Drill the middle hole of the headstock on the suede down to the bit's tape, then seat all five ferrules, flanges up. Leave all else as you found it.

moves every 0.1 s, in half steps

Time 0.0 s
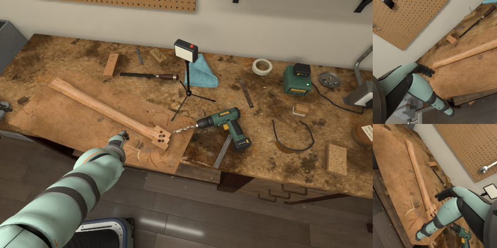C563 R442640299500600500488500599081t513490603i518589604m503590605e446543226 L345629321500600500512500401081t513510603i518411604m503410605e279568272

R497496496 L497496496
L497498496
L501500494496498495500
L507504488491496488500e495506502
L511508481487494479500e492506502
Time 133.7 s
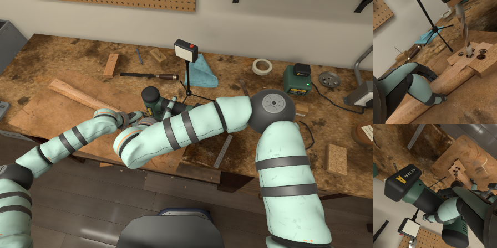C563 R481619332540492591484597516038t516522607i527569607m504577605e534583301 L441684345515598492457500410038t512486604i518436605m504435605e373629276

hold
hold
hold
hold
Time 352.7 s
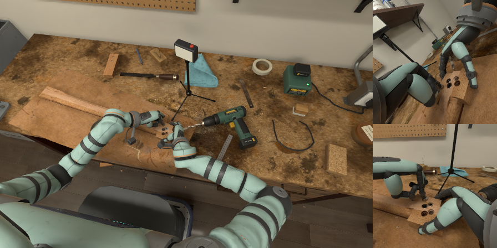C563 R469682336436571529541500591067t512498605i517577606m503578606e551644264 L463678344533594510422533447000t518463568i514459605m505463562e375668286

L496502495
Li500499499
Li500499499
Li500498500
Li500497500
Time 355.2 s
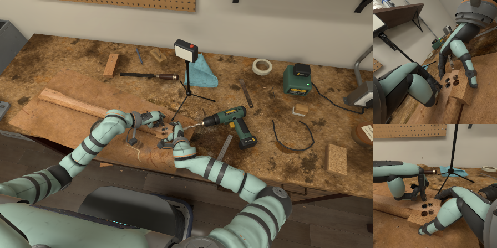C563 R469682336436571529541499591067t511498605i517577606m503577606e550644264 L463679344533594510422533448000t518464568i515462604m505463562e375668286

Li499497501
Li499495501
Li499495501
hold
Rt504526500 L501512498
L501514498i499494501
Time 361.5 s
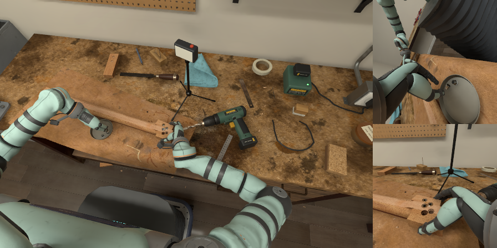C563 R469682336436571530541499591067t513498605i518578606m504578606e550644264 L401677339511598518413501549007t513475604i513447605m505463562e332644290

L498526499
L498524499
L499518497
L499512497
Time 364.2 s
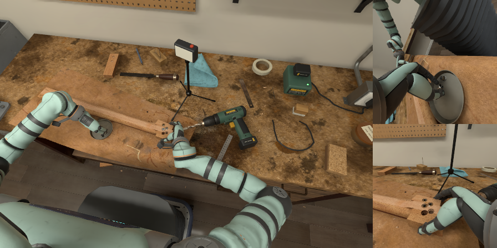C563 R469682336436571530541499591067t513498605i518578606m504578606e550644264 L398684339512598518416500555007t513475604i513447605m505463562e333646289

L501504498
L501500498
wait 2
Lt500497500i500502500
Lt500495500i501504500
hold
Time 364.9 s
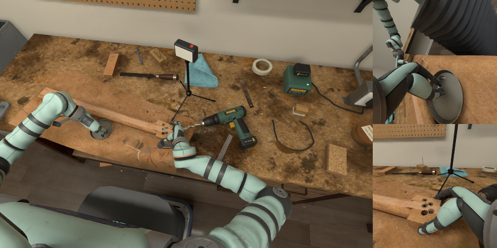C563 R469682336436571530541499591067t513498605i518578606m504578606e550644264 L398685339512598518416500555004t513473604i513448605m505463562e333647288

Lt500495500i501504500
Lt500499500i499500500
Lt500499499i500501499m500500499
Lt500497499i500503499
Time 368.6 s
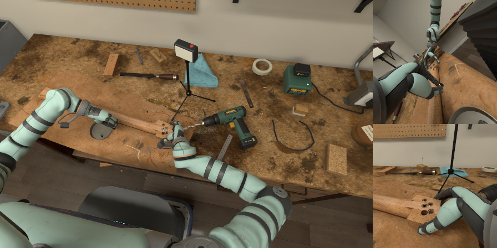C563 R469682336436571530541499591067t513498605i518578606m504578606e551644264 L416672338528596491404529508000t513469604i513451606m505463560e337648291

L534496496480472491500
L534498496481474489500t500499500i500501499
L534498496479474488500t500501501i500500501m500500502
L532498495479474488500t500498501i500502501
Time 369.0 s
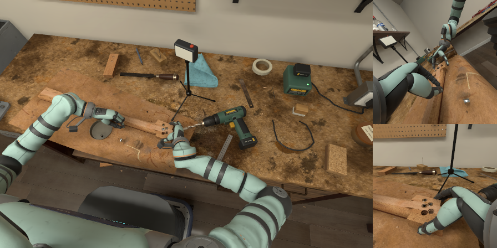C563 R469682336436571530541499591067t513498605i518578606m504578606e551644264 L424671338538591483408535483000t513468604i514454605m505463560e339652289

L532500495481474489500t499497501m500500502
Rt501526500 L534500496481472489500t499495500i500505499e521528479
L535500495481472489500t500498499
L526498494484480491500t500497499i500504499m500500499
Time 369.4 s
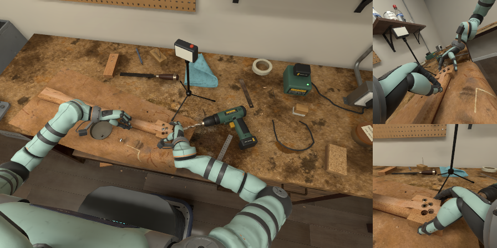C563 R469682336436571530541499591067t513498605i518578606m504578606e551644264 L432671337549584478417538458000t512466605i514456606m505464562e344657285

L511498497i501504499m500500498
hold
hold
R501498498500500500500 L492502493502510508500
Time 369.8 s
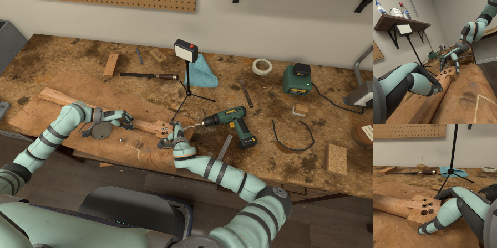C563 R469682336436571530541499591067t513498605i518578606m504578606e551644264 L433672337552583477419538454000t512466605i514457606m505463560e344658285

L486506488507522516500t500501499i499498500
L485506487508526518500t500506500i498492500m500500502
L485506487508524518500t500508500i498490500
L484506484508524518500
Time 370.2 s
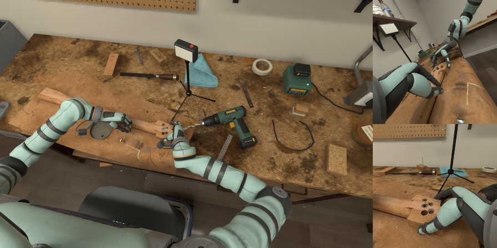C563 R469682336436571530541499591067t513498605i518578606m504578606e550644264 L429674335536590474409529471001t512471605i513452606m505464562e342653290

L484506484507526520500
L485506487509526521500
L485506485508524518500i500499500
L484508484508524518500
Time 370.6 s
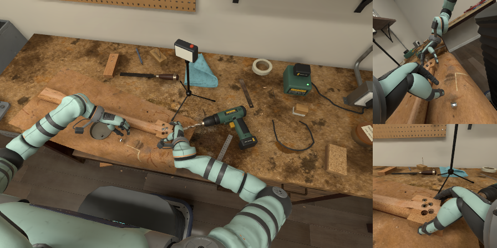C563 R469682336436571530541499591067t513498605i518578606m504578606e550644264 L425676332518595475402516491006t512474605i513447606m505463562e341648295

L484508484508526518500
L485506485507526520500
L486506488508522518500
L491502491505514512500
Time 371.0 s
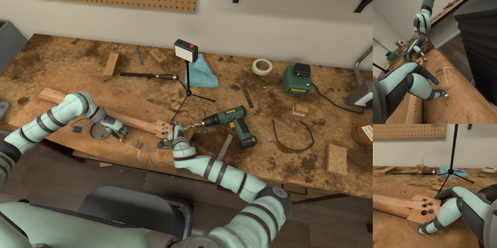C563 R469682336436571530541499591067t513498605i518578606m504578606e551644264 L421679329500598479400502510007t512474605i513447606m505463562e340644300

hold
L501496498500500500500
L501498498
hold
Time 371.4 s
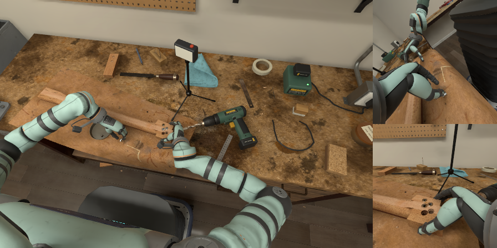C563 R469682336436571530541499591067t513498605i518578606m504578606e551644264 L421679328498598480401500512007t512474605i513447606m505463562e341643301

hold
L497506501500502500500t500502500i500498500
L494516503500504500500
L494516503500504500500
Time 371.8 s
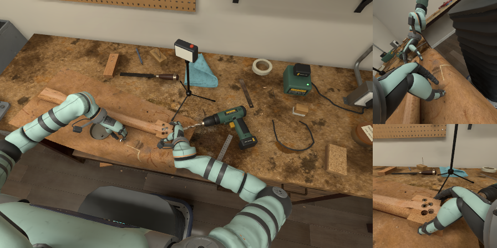C563 R469682336436571530541499591067t513498605i518578606m504578606e550644264 L420681329497598479401500513008t512476605i513446605m505463562e341644300

L495512504
hold
hold
L499498497
hold
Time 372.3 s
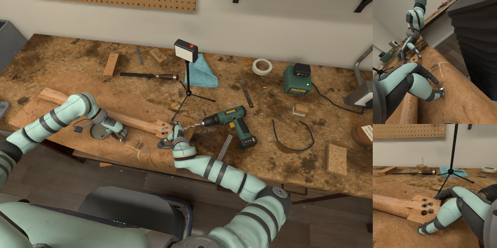C563 R469682336436571530541499591067t513498605i518578606m504578606e551644264 L419683330497598479401500514009t512476605i513445605m505463562e341645300

hold
hold
L498502499500496500500e500508491
L494506499500490500500e497512485
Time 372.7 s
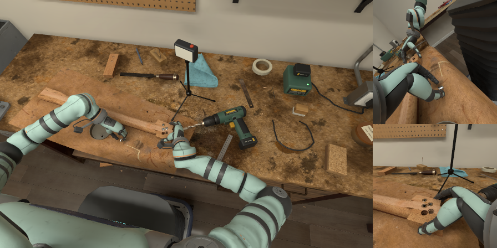C563 R469682336436571530541499591067t513498605i518578606m504578606e550644264 L419683330498598479401500512009t512476605i513445605m505463562e341645299

L495506497500492500500
L499506497
L501504498
hold
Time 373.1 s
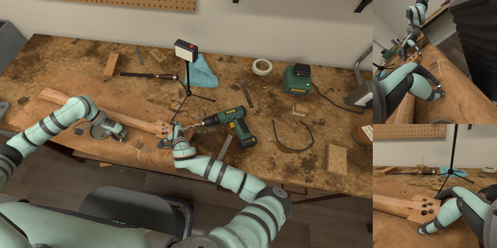C563 R469682336436571530541499591067t513498605i518578606m504578606e550644264 L418685330498598479400500510009t512476605i513445605m505463562e341647297

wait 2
Lt500493500i500505500
hold
Lt500494500i500506500
Lt501494500i501506500
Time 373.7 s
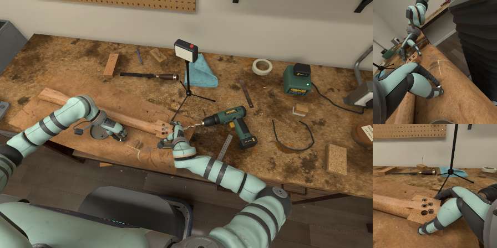C563 R469682336436571530541499591067t513498605i518578606m504578606e550644264 L418685330498598479400500510001t512471605i513450606m505463562e341647297

Lt501494500i501506500
Lt500497499i500503499
Li500503498m500500499
Lm500500498
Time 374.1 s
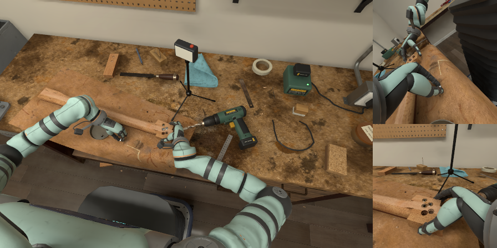C563 R469682336436571530541499591067t513498605i518578606m504578606e550644264 L418685330498598479400500510000t513470605i513451606m505463562e341647297

hold
hold
hold
L501500498
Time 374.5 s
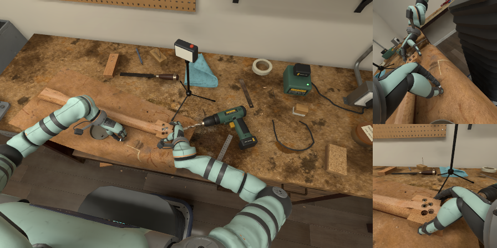C563 R469682336436571530541499591067t513498605i518578606m504578606e550644264 L418685330498598479400500510000t512470605i513451605m505463561e341647297

L501502498
hold
L499502497
hold
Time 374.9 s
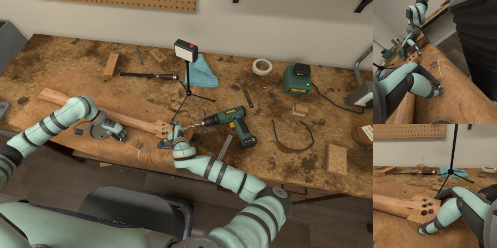C563 R469682336436571530541499591067t513498605i518578606m504578606e550644264 L418685330498598479400500510000t512470605i513451605m505463561e341647297

hold
L501498498
L501496498
L501490498
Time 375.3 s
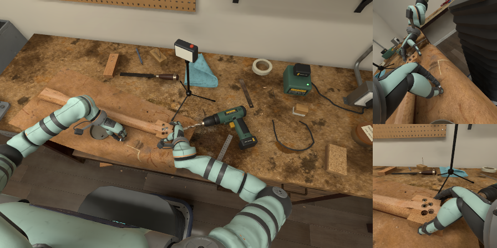C563 R469682336436571530541499591067t513498605i518578606m504578606e550644264 L418685330498598479400500510000t512470605i513451605m505463561e341647297

L501484498
L502476497503500499500
L504470497504502497500
L513470498508508493500
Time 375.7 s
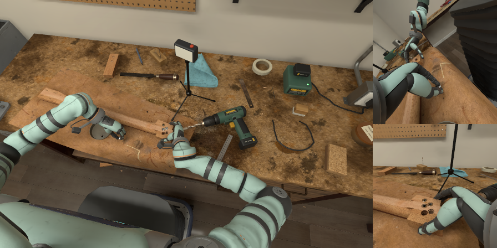C563 R469682336436571530541499591067t513498605i518578606m504578606e551644264 L419681330499598481401501510000t512470605i513451605m505463561e340645298

L522474498515512490500
L526478499519514487500
L529482498520518484500
L529484498523518483500
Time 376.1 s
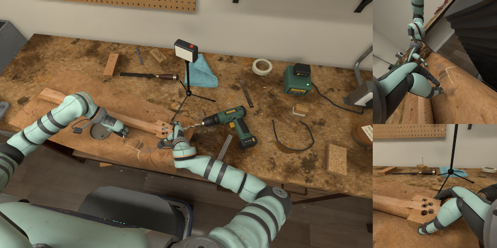C563 R469682336436571530541499591067t513498605i518578606m504578606e550644264 L425676330508600496403509524000t512470605i513451605m505463561e342647298

L531484497523518483500
L531484497522518485500
L531488499522518485500
L528492500523518483500e523526488
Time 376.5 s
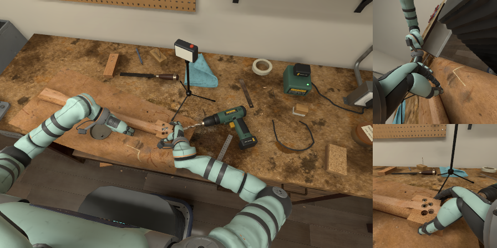C563 R469682336436571530541499591067t513498605i518578606m504578606e550644264 L432674331521597511409515539000t512470605i513451605m505463561e346650297

L529492498523518483500e525528484
L531496497523518483500
L531498499522518485500
L531498499522516485500
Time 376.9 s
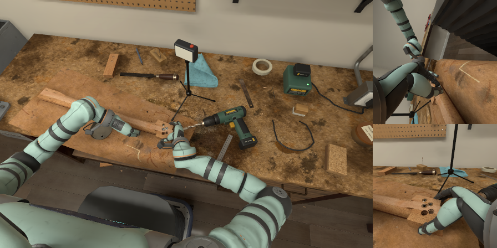C563 R469682336436571530541499591067t513498605i518578606m504578606e550644264 L440673331534591524418517554000t512470605i513451605m505463561e351656294

L529498498523516483500
L529500498523518483500
L530500501522518485500
L530498501522518485500
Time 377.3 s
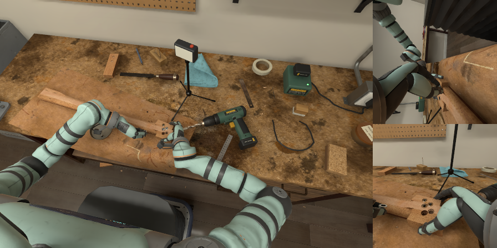C563 R469682336436571530541499591067t513498605i518578606m504578606e550644264 L447673332549581533428516568000t512470605i513451605m505463561e356660292

L528500500523518483500
L530500501523518483500
L530500501522518485500
L528500500522518485500e531516490
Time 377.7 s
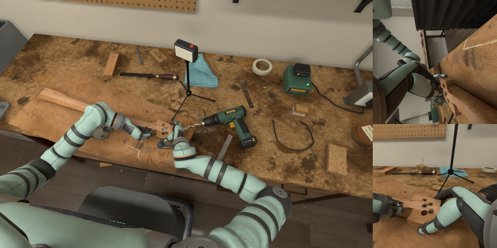C563 R469682336436571530541499591067t513498605i518578606m504578606e550644264 L454673333563567538440511579000t512470605i513451605m505463561e361663290

L528500500520516484500
L526502499519514486500
L523504499519514487500
L521508500516512488500
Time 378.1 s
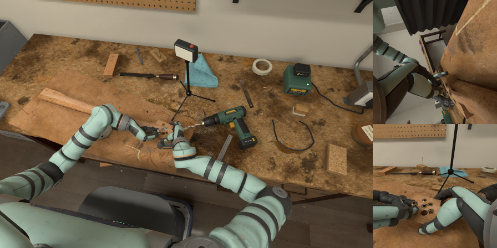C563 R469682336436571530541499591067t513498605i518578606m504578606e550644264 L460674333574554539451505587000t512470605i513451605m505463561e367666288

L518510501514510492500
L513512501511508492500
L512512500510508494500
L507506499506504497500
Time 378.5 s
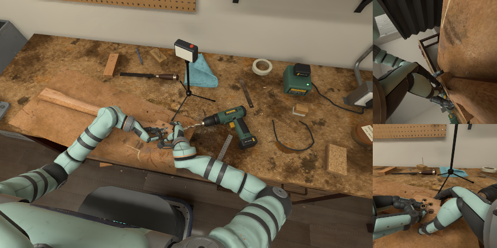C563 R469682336436571530541499591067t513498605i518578606m504578606e550644264 L463677334579547538457500590000t512470605i513451605m505463561e371667287

hold
L499498497
hold
hold
L499500497
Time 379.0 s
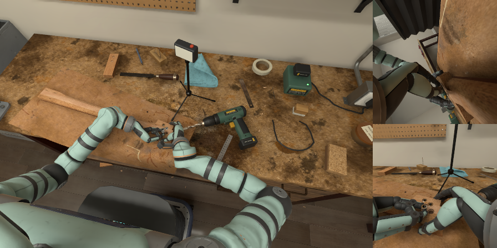C563 R469682336436571530541499591067t513498605i518578606m504578606e550644264 L463677334579547539456500590000t512470605i513451605m505463561e371667286

L499502497
L499504497
L499504497
hold
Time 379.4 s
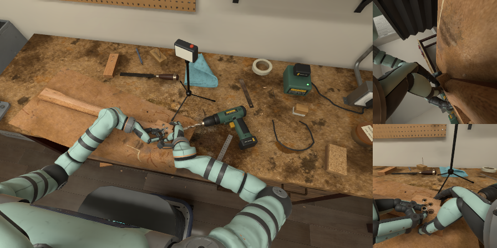C563 R469682336436571530541499591067t512498605i518578606m504578606e550644264 L463678333580547539456500590000t512470605i513451605m505463561e372668286

hold
R499496497 L500500500
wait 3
Lt500499500i500501500
Lt500501500i500499500
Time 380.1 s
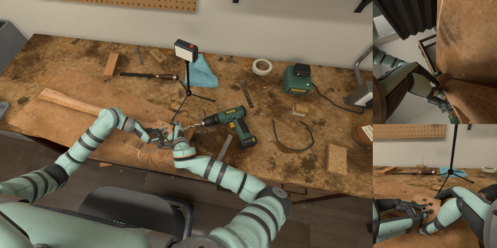C563 R469682336436571530542498591067t512498605i518578606m504578606e550645264 L463679333580547539456500590000t512470605i513451605m505463561e372668286

L499498497t500501500i500498500
Lt500502500i500498500
Lt500503500i499497500
Lt500506500i499493500
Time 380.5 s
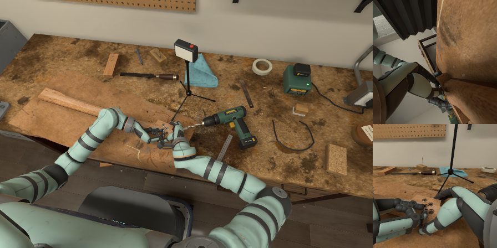C563 R469682336436571530542498591067t512498605i518577606m504578606e550645264 L463679333579547539456500590003t512472605i513450605m505463561e372668286

Li499491500m500500501
Li500491500
Rt504526500m499491499 Li500494500m500500501
Lm500500501
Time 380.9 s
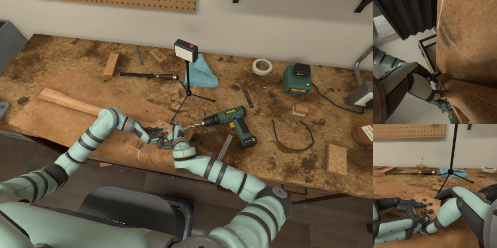C563 R469682336436571530541498591067t512498605i518577606m503578606e550645264 L463679333579547539456500590011t512477605i513443605m505463562e372668286

hold
Li500497501
Li500498501
Lt501496499i500501500
L501492498t501500499i500502500
L501488498i500502500
L499486497497498501500t500502500
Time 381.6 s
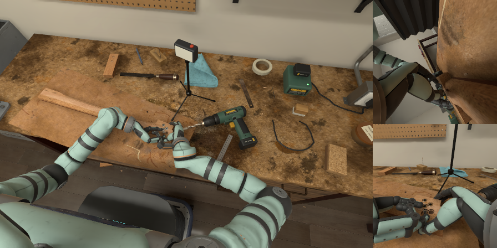C563 R469682336436571530541499591067t513498605i518578606m503578605e550644264 L463678333579547539456500590010t513476604i513444605m506463562e371668286

L499484497493494501500
L501486498488488500500
L501488498484484500500
L501488498480480498500
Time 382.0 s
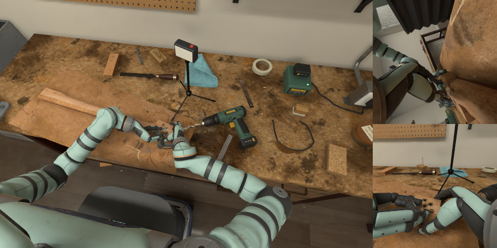C563 R469682336436571530541499591067t513498605i518578606m503578605e551644264 L463675333576551541449507586011t513477604i513444605m506463562e371668286

L501490498478478499500
L501490498477476501500
L501490498474476501500e507508483
L501492498474476501500
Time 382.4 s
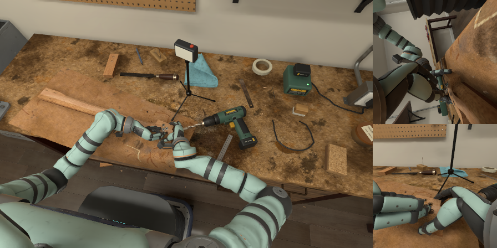C563 R469682336436571530541499591067t513498605i518578606m503578605e551644264 L463674334568559543435522572011t513477604i513444605m506463562e372669282

L501492498474474501500
L502492497475474500500
L501494498475474500500
L501494498474474501500
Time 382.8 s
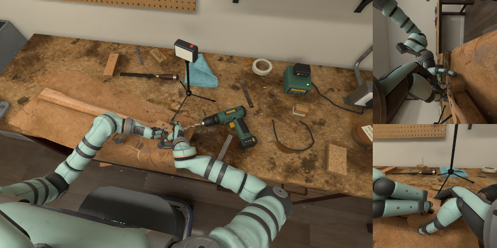C563 R469682336436571530541499591067t513498605i518578606m503578605e551644264 L464673334560567544423533555011t513477604i513444605m506463562e373671279

L501494498474474501500e494500499
L501494498475474500500
L500494500475474500500
L502494501474474501500e499500502
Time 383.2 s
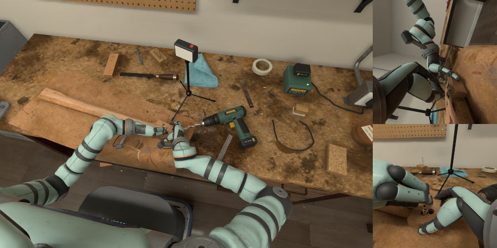C563 R469682336436571530541499591067t513498605i518577606m503578605e551644264 L464673334550577540414542528011t513477604i513444605m506463562e373672277

L503496499472474500500
L501496498472474500500e504500497
L500496500474474501500e500498504
L500498500475474500500e501498507
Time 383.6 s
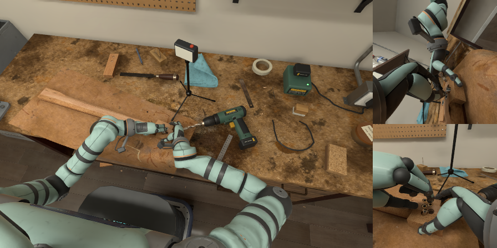C563 R469682336436571530541499591067t513498605i517577606m503578605e550644264 L464673334542585532410545501011t513477604i513444605m506463562e373671278

L500498500475474500500e501498507
L500496500474474501500e505498507
L502498501474474501500e506496510
L503498499474474501500e506496510
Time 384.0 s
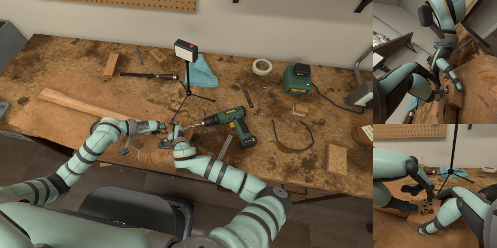C563 R469682336436571530541499591067t513498605i517577606m503578605e551644264 L464673334537590524412542477011t513477604i513444605m506463562e374671279

L500496500474474501500e505496512
L500498500473474499500e508496511
Rt502526500m500491500 L500498500475476500500e503496515
L500496500486486501500
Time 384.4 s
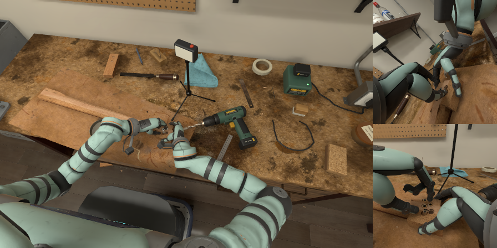C563 R469682336436571530541499591067t513498605i518578606m503578606e551644264 L464673334533594511420534450011t513477604i513444605m506463562e375670282

L498496499496496500500
hold
L499498497
hold
Lt512496500i500493501m500501504
